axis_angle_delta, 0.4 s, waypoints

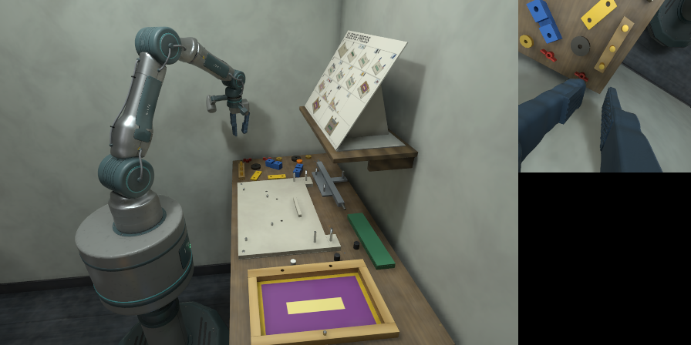R 371 465 991, -4 13 -99, -97 -24 1, 26. Base. Camera 404 -854 1491, 4 88 -48, 100 -7 -6

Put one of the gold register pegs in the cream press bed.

position: 0.0 0.0 -9.3
base: 0.0 0.0 0.0
